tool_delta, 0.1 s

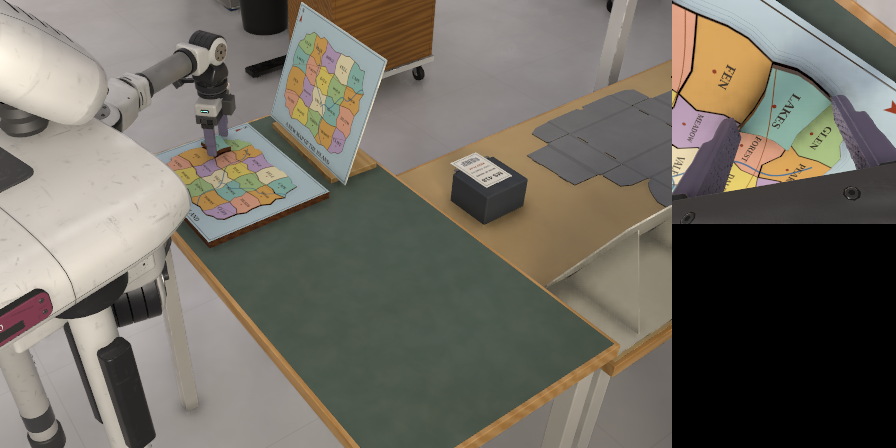R -271 932 1474, -1 100 -1, 18 1 98, 74. Base. Camera 973, 0 62 78, 100 1 0

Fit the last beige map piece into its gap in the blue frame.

R500500501500499500490 B500500500
